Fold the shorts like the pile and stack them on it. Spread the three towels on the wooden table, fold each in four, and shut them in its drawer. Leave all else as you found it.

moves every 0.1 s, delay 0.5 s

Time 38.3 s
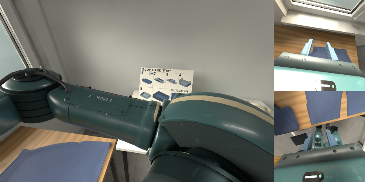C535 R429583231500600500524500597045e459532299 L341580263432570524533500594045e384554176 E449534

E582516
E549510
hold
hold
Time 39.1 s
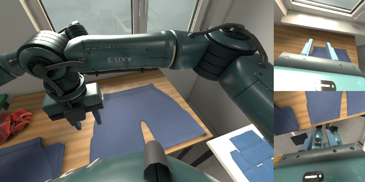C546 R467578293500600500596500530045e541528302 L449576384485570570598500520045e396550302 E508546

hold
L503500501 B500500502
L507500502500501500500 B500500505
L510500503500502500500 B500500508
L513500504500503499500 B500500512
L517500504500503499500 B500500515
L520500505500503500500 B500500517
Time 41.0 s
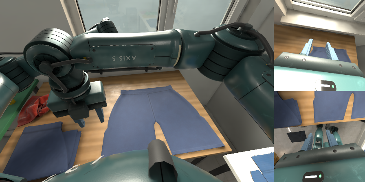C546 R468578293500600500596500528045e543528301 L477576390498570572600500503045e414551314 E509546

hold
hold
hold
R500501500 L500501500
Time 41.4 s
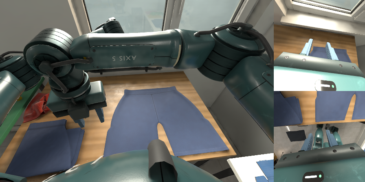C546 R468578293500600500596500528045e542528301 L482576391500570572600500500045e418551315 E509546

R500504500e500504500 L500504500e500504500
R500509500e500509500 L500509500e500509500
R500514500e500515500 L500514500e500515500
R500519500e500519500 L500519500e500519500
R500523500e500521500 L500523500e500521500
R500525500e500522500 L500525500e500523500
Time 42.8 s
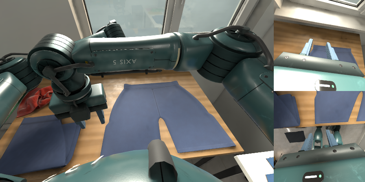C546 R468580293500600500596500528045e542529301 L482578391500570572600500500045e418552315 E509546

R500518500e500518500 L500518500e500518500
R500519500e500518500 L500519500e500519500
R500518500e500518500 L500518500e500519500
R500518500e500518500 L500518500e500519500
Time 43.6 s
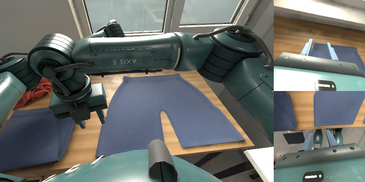C546 R468580293500600500596500528045e542529301 L482578391500570572600500500045e418552315 E509546

R500518500e500518500 L500518500e500518500
R500517500e500518500 L500517500e500517500
R500514500e499516500 L500514500e500515501
R499509500e499512499 L500509500e500512501
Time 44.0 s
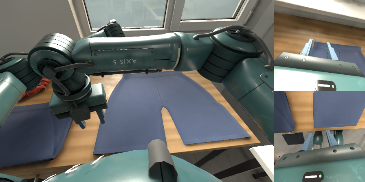C546 R468580293500600500596500528045e542529301 L482578391500570572600500500045e418552315 E509546

hold
hold
hold
hold
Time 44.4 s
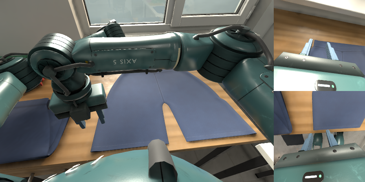C546 R468580293500600500596500528045e542529301 L482578391500570572600500500045e418552315 E509546

hold
R500509499500502500500 L501510504499499500500
R499518499500504500500 L501520508
R498525499500506500500 L502528512499498500500
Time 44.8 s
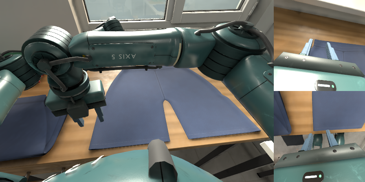C546 R468577293500600500596500528045e542527301 L482575391500569572600500500045e418550315 E509546

R497529499500507500500 L502533515498497500500
R496532499500508500500 L503535516498497500500
R497531499500508500500 L502535515498497500500
R498524499500506501500 L502527511
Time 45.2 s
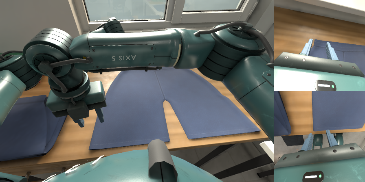C546 R468579293500600500596500527045e542528301 L483577392499570571600500501045e419551315 E509546

R498516499500503501500 L502518507499499500500
R499508499500501500500 L501509504
hold
hold
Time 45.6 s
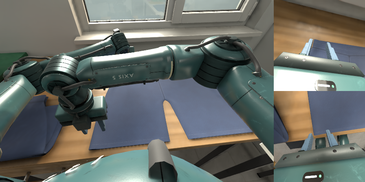C546 R466592293501600500599499516045e541534301 L483591398497572569600500504045e424556316 E509546

R500500500
R500501500
R500505500 L500503500
R501510500501501500500 L500506500
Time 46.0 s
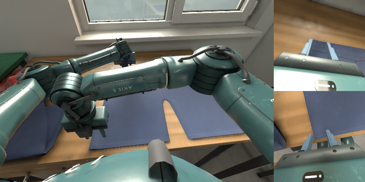C546 R465599292500600500599500510045e540538301 L484599402495573568600500507045e429559316 E509546

R501512501 L500508499
R500511500 L500507499500499499500
R500506500 L500504500
L500501501500500500500
hold
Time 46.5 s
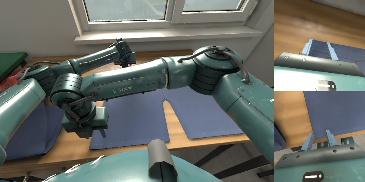C546 R465600292500600500599500510045e540538301 L484600402495573568600500507045e429559316 E509546

hold
hold
R500502500 L500501500
R500503500 L500502501
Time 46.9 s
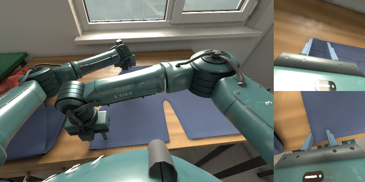C546 R466605292500600501600500510045e540540301 L484603401495573568600499507045e429561316 E509546

R500503500 L500502502
R500503500 L500502502
R500503500 L500502502
R500503500 L499503502
R500503500 L499503502
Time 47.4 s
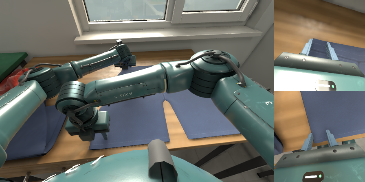C546 R466605293500600501600500509045e540540301 L484603402495573568600500507045e429561316 E509546

R500503500 L500502502
R500503500 L500502502
R500504500 L500502502
L500503502
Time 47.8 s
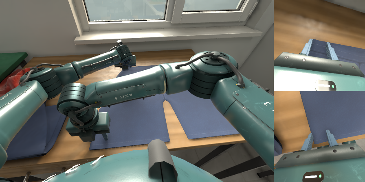C546 R466606293500600501600500509045e540541301 L484604403495573568600500507045e430561316 E509546

L500503502
R500503500 L499503502
L499502502
L500502502
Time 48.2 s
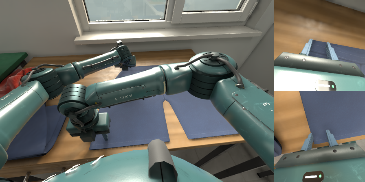C546 R466607293500600501600500509045e539541301 L484605404495573568600500507045e431561316 E509546

L500502502
hold
hold
R500503500499500500491 L500503501500500500490
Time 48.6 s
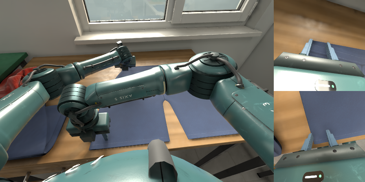C546 R466607293500600501600500510045e539541301 L484606404495573568600500507045e431561316 E509546

R501503500 L501503502500500500490
R502503500500500500490 L501503502499500500491
R503503500 L501503501
R503503500500500500492 L501503501500500501496
R503503500 L502503502
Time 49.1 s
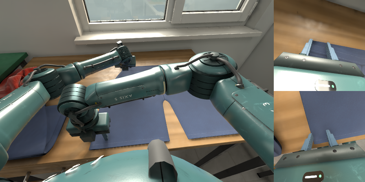C546 R466607293500600501600500510045e539541301 L484606405495573568600500507045e431562316 E509546

R503503500499500501495 L502504502500499500493
R503503500 L502504501
R503504500500500500494 L501504501499500500494
R503504500 L502504501
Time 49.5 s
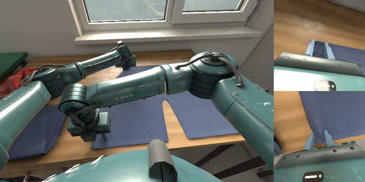C546 R466607293500600501600500510033e540541301 L485606405496573568600499507031e432561316 E509546

R503503500499500500494 L502504501500500500494
R504503500 L503504501
R503504500500500500496 L503504501499500500496
R503504500 L503504501
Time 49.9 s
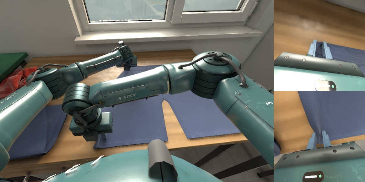C546 R467607293500600500600500510021e541541302 L486606405495573568600499507020e434562317 E509546

R503503500 L502504501
R504503500 L503504501
L503504501
R502504500
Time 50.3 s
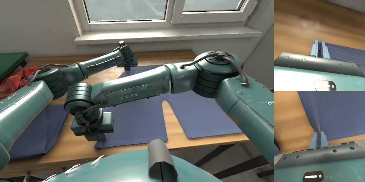C546 R469607293500600500600500510010e543541302 L487606405496573568600499507011e434562317 E509546

hold
R502503500
hold
hold
